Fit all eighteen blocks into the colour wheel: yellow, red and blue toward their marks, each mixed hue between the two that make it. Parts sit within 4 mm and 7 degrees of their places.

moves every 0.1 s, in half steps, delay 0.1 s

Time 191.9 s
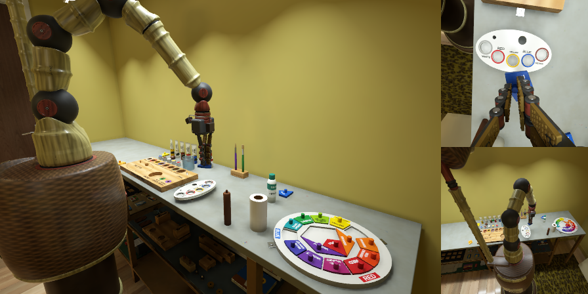C514 R485569471499600501562499578009e420425451

R598502398498560498500
R598504398498560500500
R598504398498562500500
R598504398498562498500
R598504398498560498500
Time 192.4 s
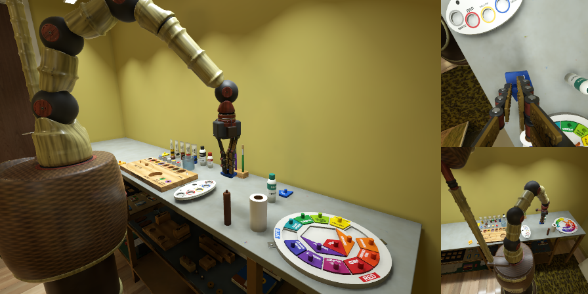C514 R508569445499600501594501535009e434433440

R598506398498560498500
R600504398498560498500
R598504396498562500500
R598506398498560500500
R592508404498556498500
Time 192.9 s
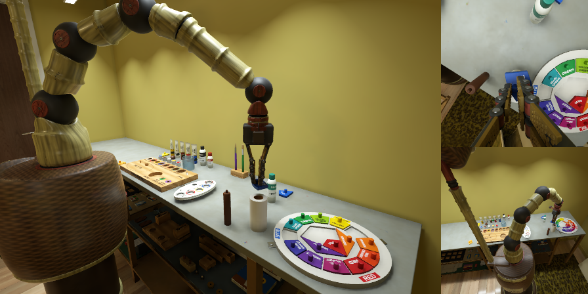C514 R532569419499600501598501482009e449445427

R583514413498552498500
R564536432498540498500
R545566453498528498500
R525588478498514498500
R514594493
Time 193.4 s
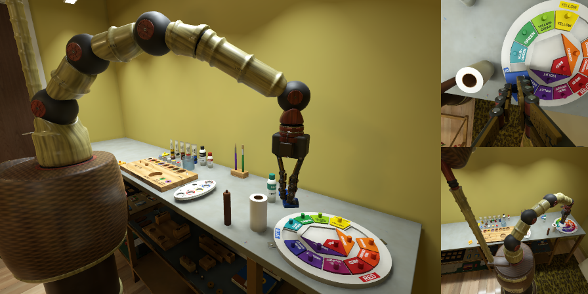C514 R549575399499600501584501445009e461463417

R506580500
R504558500
R504530500
hold
R504504500
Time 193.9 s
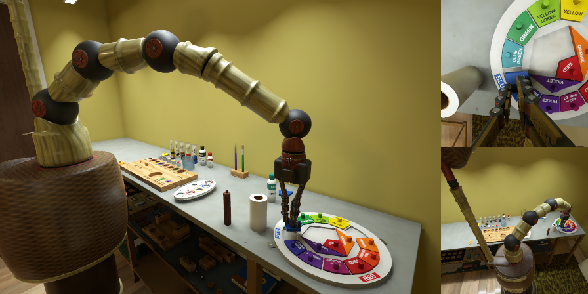C514 R550592398500600500582500443009e464473416

hold
hold
hold
R504504500
R506506498
hold
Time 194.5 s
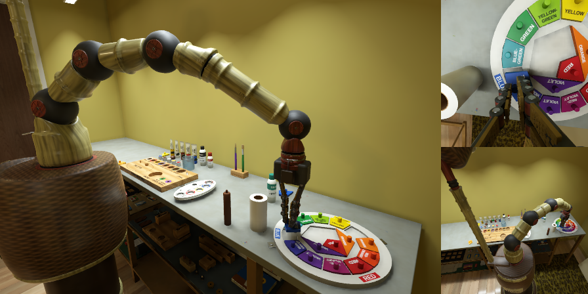C514 R550592398500600500582500443009e464473416

hold
R504502500
hold
R502506502
R498512504500498500500
R494516504
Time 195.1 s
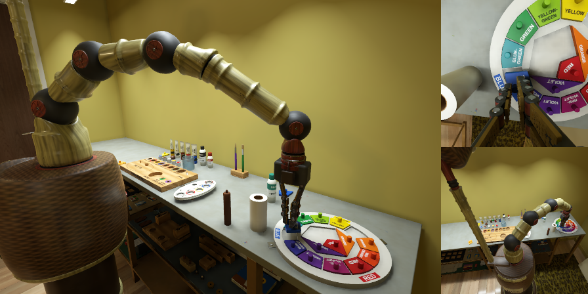C514 R550593398500600500582500443009e464474416

R494516504500498498500
R498518502
R502524500
R502530500
R504528500
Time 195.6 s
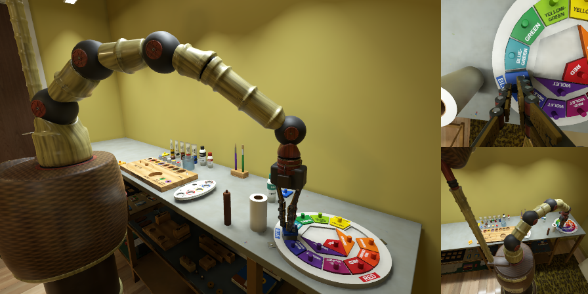C514 R549596399501600500583499444009e464474416

R504520500
R504514498
R502512498
hold
R504504500
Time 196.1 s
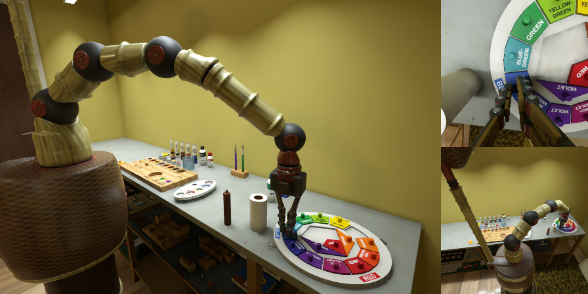C514 R549601399501600500583499444009e465477416

hold
hold
R504504500500500500510
R504504500500500500506
hold
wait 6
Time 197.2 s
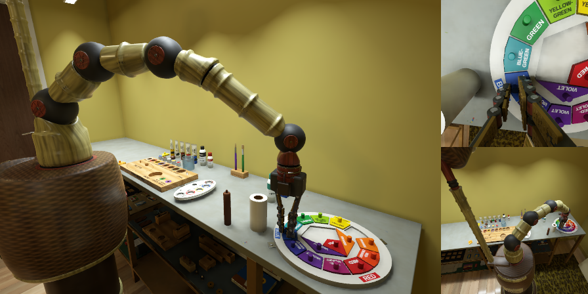C514 R549601399501600500583499444015e465477416

hold
R504494498500500502504
R504478500
R506454500500500500500
R504430500
R504412500500498500500
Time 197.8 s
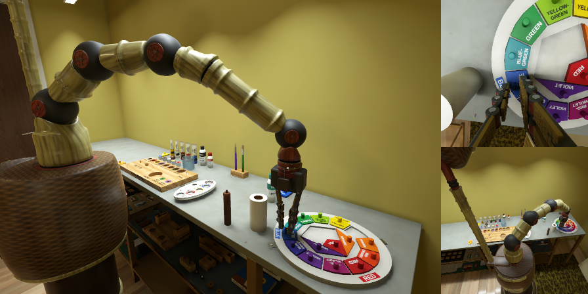C514 R549598399501600500583499444018e464474417

R500408506
R495410522500492502500
R485414543500486502500
R470430570500476502500
R458456595500468502500
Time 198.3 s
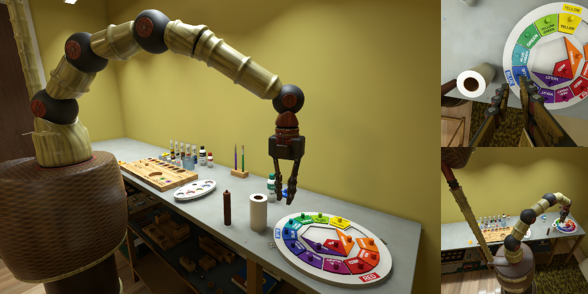C514 R547573403502600500586499449019e458458420

R449482609500464502500
R445496616500462502500
R445502618500460502500
R445502618502460502500
R445502618502460502500
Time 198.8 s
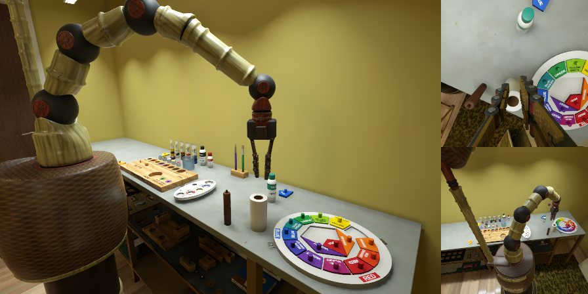C514 R535567428502600499597498475019e448443434

R445502618502460502500
R445504618500460502500
R447502617500462500500
R447502617500462500500
R445502616502460502500
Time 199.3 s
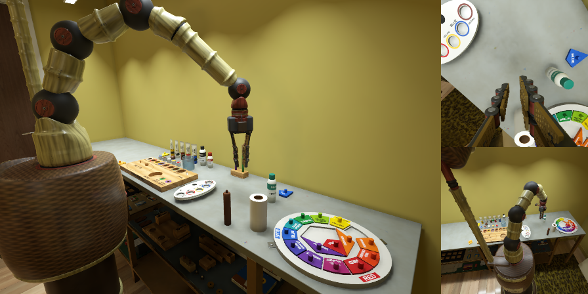C514 R519567462502600499599498514019e439436449

R445502616502460502500
R447502617500460502500
R447502617500462500500
R447502617500462500500
R447500617502460502500
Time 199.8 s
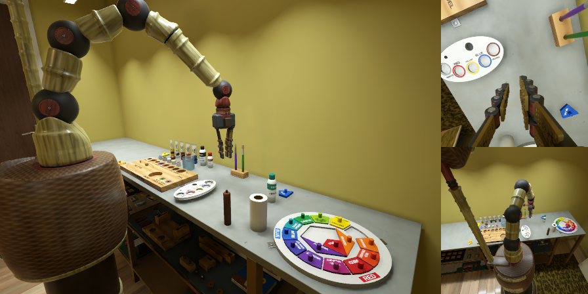C514 R504567492502600499588499547019e431432463

R445502618500460502500
R447502617500460502500
R447502617500460500500
R447502617502462500500
R445502618502462502500
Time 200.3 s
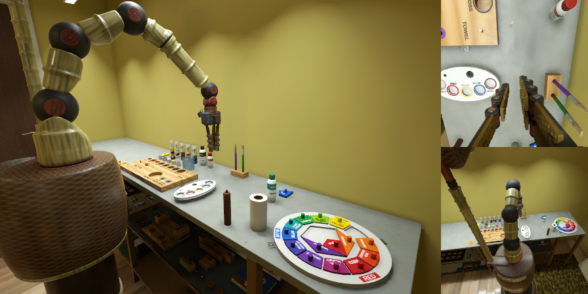C514 R489567523503600498566500575019e423432477

R447502617500460502500
R447502617500460502500
R447502619500462500500
R445502618500462502500
R445502618500460502500
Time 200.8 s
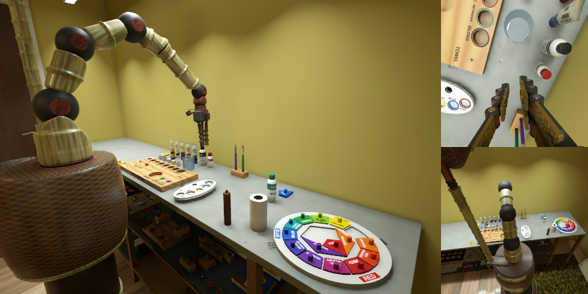C514 R476567551503600498540501592019e417436492

R447500617502460502500
R447500617502460502500
R445500616500462502500
R445502616500462500500
R445502618502460500500
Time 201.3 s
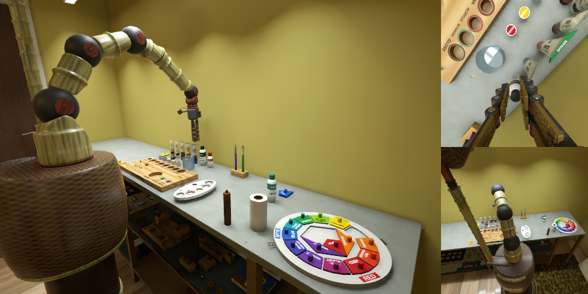C514 R460567584503600498502502600019e411444509

R449502611502462502500
R454500599500466502500
R463504576500474502500
R475510552502482502500
R488520527502490500500
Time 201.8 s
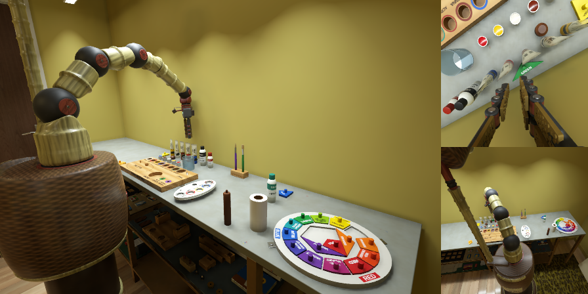C514 R447567612503600498471503596019e406457524

R497528510502496500500
R500528500
R502518496
hold
hold
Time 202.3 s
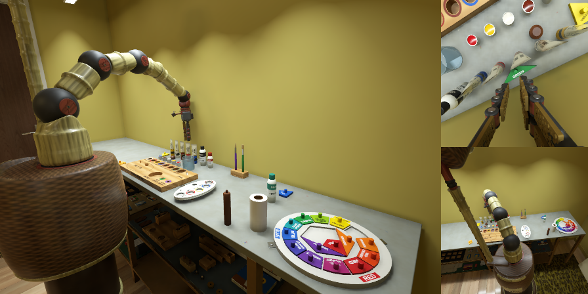C514 R445573616503600498467503594019e405462527

hold
hold
R500498496
R498496494
hold
R500496496
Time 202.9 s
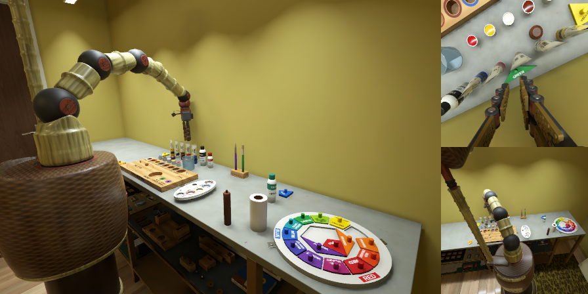C514 R445573616503600499467502594019e405461527

hold
hold
R502512498
R502526498
R502544498
R502554500
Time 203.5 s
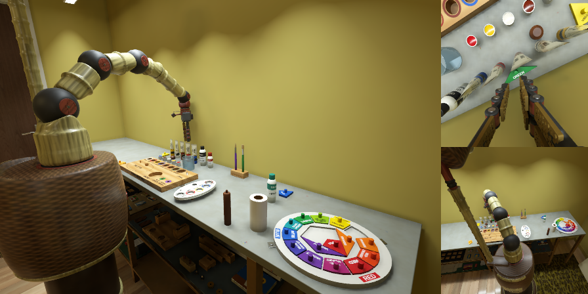C514 R445575615503600498467502594019e405462527

R502562500
R502564500
R502562498
R502564498
R502558498
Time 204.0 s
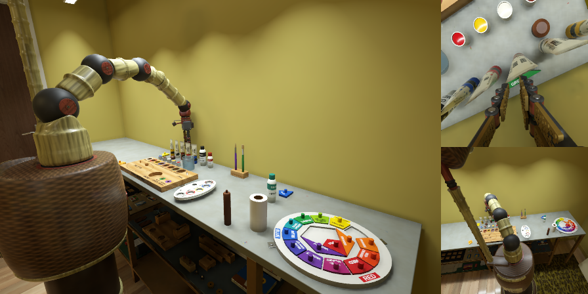C514 R445590616503600499467502594019e407471530

R502550498
R502540496
R500532496500500502481
R500518496
hold
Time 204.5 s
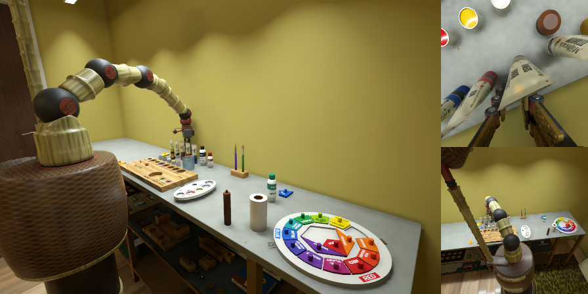C514 R445601616503600499467502594019e408479533

hold
hold
hold
hold
hold
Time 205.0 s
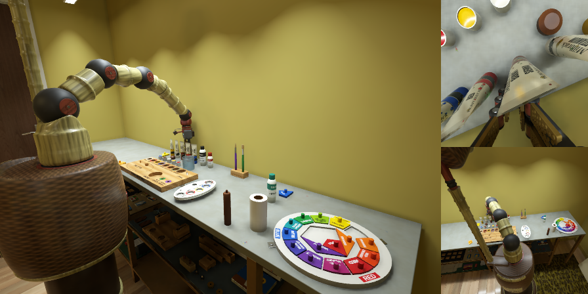C514 R445603616503600499467502594010e408480533

R502498498
R502488498
R502474498
R502454498
R500440498
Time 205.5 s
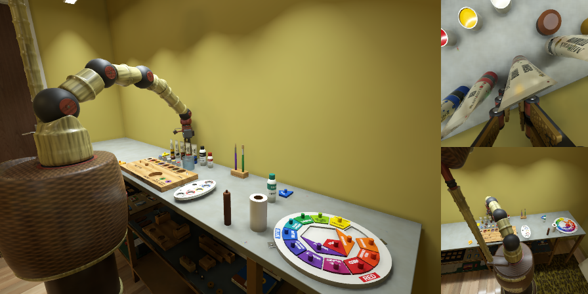C514 R445601616503600499467502594009e408478532

R500430498
R500426498
R502424498
R502424496
R504420498
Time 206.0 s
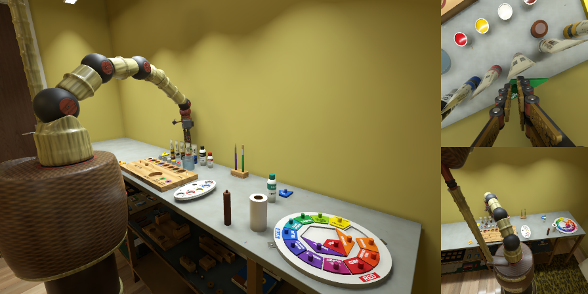C514 R445586616503600499467502594009e406467529

R505420492
R515426477500506500500
R527438456500512500500
R544462427500520500500
R556484406500526500500
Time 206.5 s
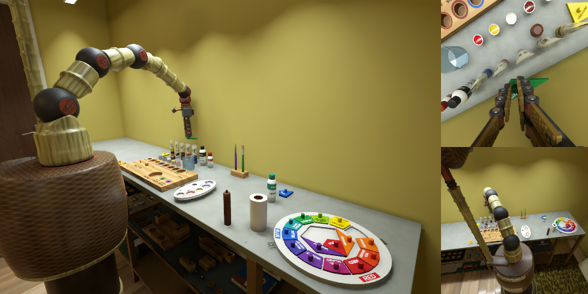C514 R448565612503600499471502596009e406455523

R566498394500532500500
R569500390500534500500
R571500387500534500500
R571500385500532500500
R569500386498532500500
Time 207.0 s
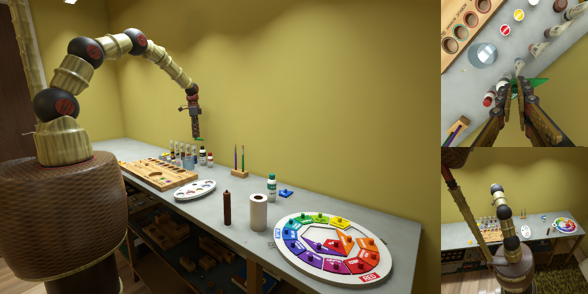C514 R464563586503600500498500600009e413443508

R569500386498534500500
R569500388498534500500
R571500387500532500500
R571500387500532500500
R571502385498534502500
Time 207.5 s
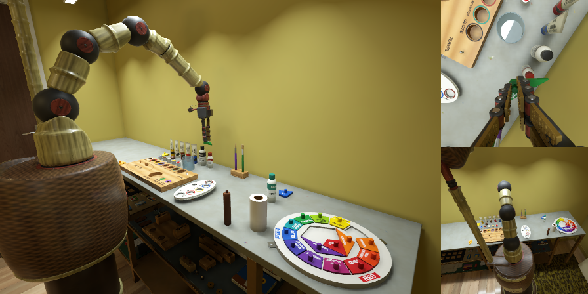C514 R481563557502600500527500596009e420437493

R571500387498534502500
R571502389498534500500
R571502389498532500500
R571502389498532500500
R573502387498534500500
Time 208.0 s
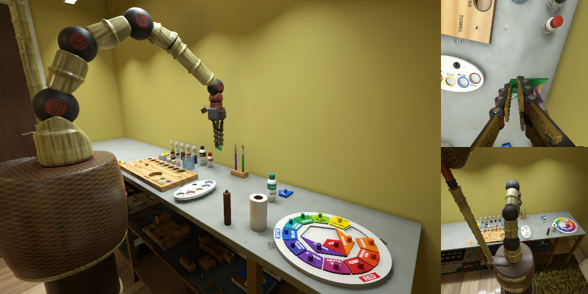C514 R499563527501600499554501584009e429436479

R571502387498534500500
R571502387498532502500
R571502389498532502500
R573502389498534500500
R571502389498534500500
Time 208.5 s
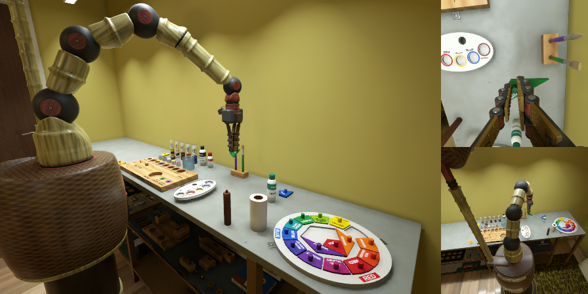C514 R516563498499600499576502565009e439438466

R573502389498534500500
R573502387498532500500
R573504387498532500500
R571502389498534500500
R573502389498534500500
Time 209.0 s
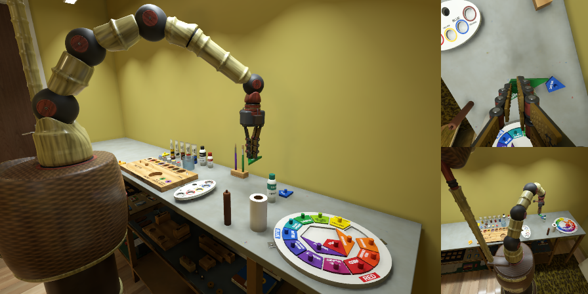C514 R532563472497600499591503542009e449444453

R573504389496532498500
R573508389496532498500
R573514389498532498500
R573540387498534498500
R573566389498534498500
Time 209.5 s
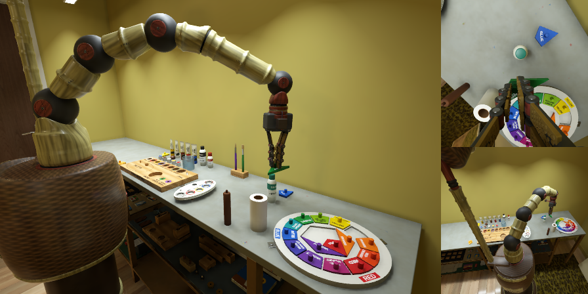C514 R551564440497600498599504511009e460457439

R568584396498532498500
R566586402498528498500
R561588412498524496500
R557592424498522496500
R547582443498518496500
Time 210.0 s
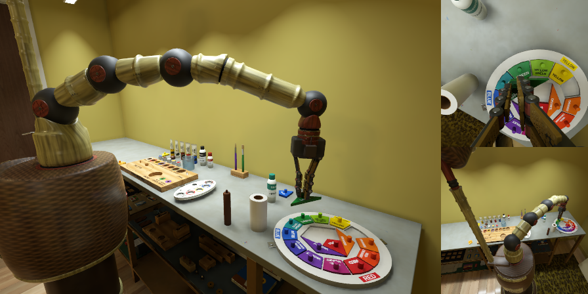C514 R567582414496600498599503484009e473487425

R534566466498510498500
R523540485498504498500
hold
hold
hold
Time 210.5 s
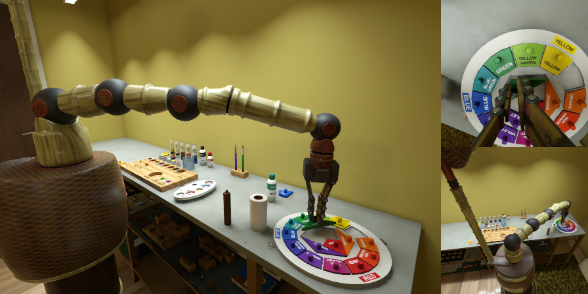C514 R573595405498600498597502475009e476509421

R506508500
R506516500
R504524500502498498500
R504526500
R506520498
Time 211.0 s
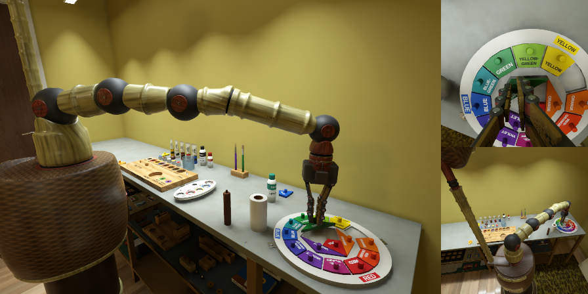C514 R573597405498600498597501475009e475508421

R508518500
R508516500
hold
Re496492506
hold
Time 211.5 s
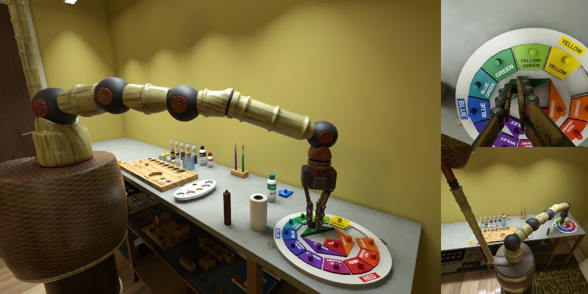C514 R572601405499600498597501476009e475509421

hold
R508504500500500502510
R508506500500500502506
R508506500
hold
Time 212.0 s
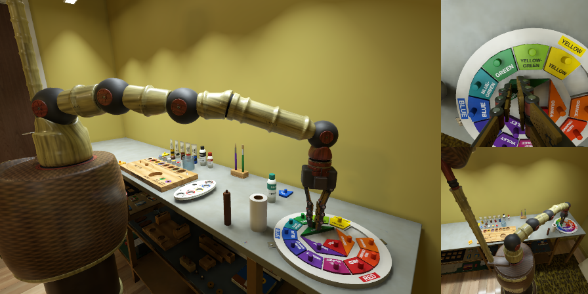C514 R572601406498600498597501476009e475511421

hold
hold
R508500500500500500509
R506486500
R500466504500498500500
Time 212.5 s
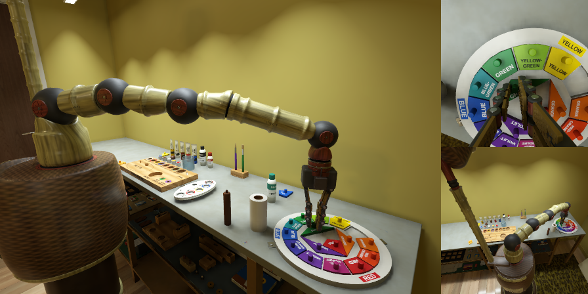C514 R572601406498600498597501476015e475511421

R489440519500488502500
R474420538500478502500
R462414558500468502500
R450420571502460502500
R441424584502452504500
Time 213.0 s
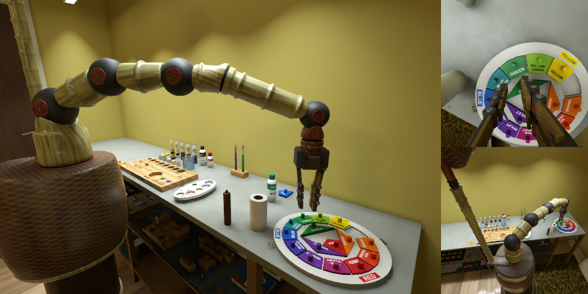C514 R567585413499600498599501489024e471486425

R434420592502446504500
R426432603502442504500
R422458605502440504500
R422484607502438504500
R424498607502438504500
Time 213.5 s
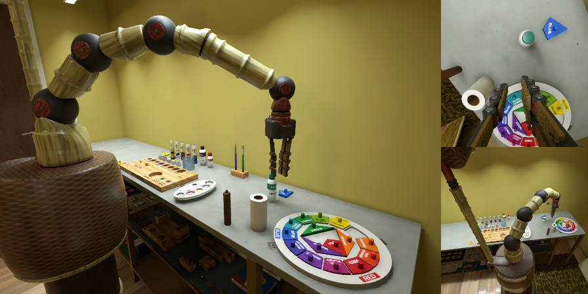C514 R548567437499600498593502536024e458456437

R424502607502438504500
R424504605502440504500
R424502605502440504500
R424502605502438504500
R424502607502438502500
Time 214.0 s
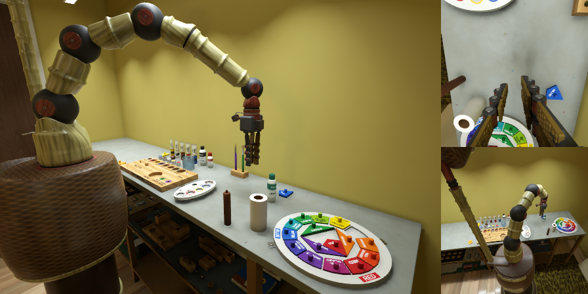C514 R528567465499600498561503579024e445443451

R422502607504440502500
R422502607504440504500
R424502605502440504500
R424502605502440502500
R424502607502440502500
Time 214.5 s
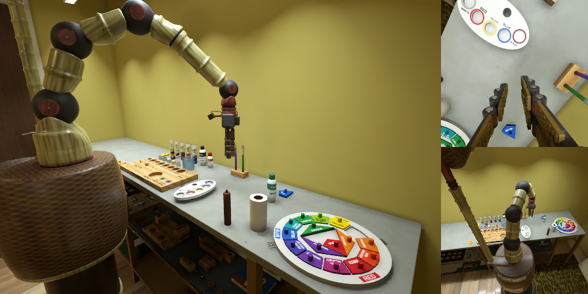C514 R508567492499600498511502599024e434436463

R424500607504438502500
R424500605504438504500
R424502605502440504500
R426502607502440502500
R424502607502440502500
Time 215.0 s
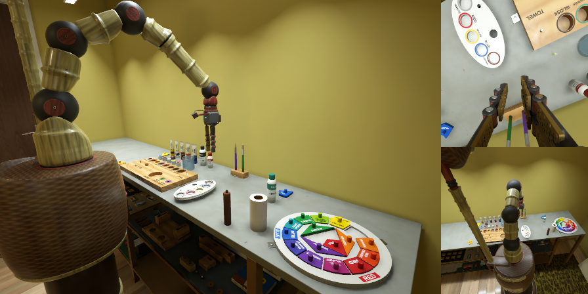C514 R487566520499600498458501591024e423432475

R424502607504440502500
R424502607504440502500
R424502607502440502500
R424500605502440502500
R424500607502440502500
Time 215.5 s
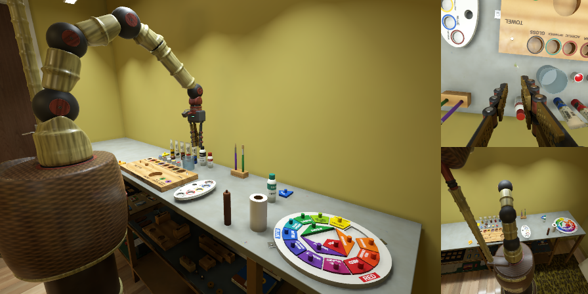C514 R467567547500600499417501556024e413433488

R424500607502440502500
R424502605502440502500
R424502605504440502500
R424500607504438502500
R424500607502438502500e463532576
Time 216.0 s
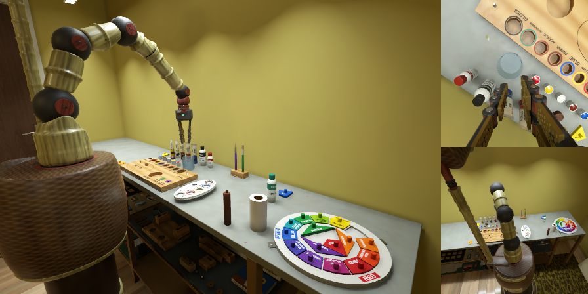C514 R447567575500600499400500505024e404436501

R424502605502440502500
R426500607502440502500
R424504603502440502500
R424500605502440502500
R422500605502440502500
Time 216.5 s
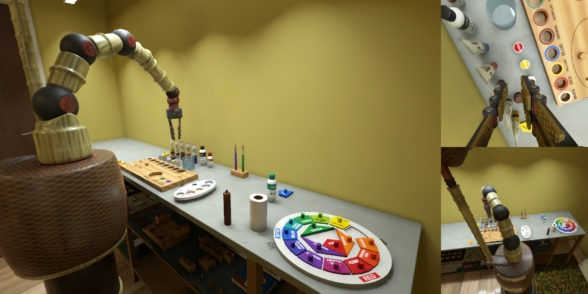C514 R428567600500600499410499457024e396444517

R424500605502440500500
R424502605502440500500
R424502603502440502500
R428502599502442502500
R437514584502450502500
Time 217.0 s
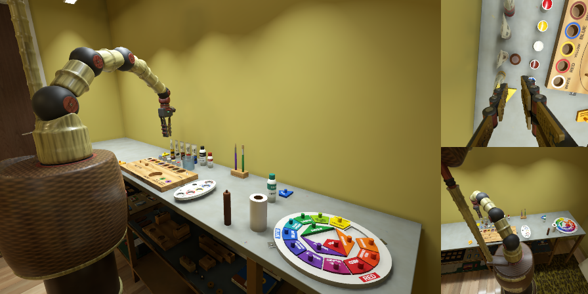C514 R406567630500600499449499414024e386459533

R452534563502462502500
R470560536502476502500
R489580515504488502500
R498592500
R502596494502500500500
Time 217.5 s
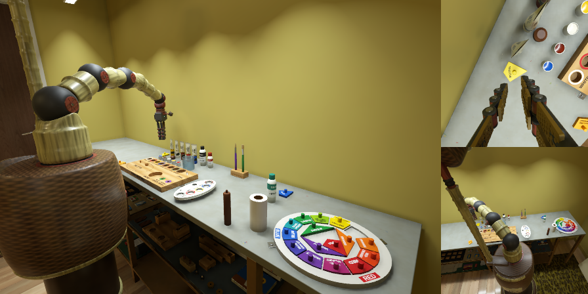C514 R394575646500600499477499403024e381479543

R504584494
R502564496
R502536496
R502514494
hold
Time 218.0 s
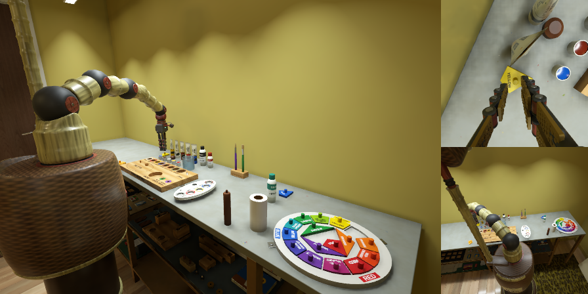C514 R394596646500600499478499403024e381491546

hold
hold
R506510494
R507522492
R507530492
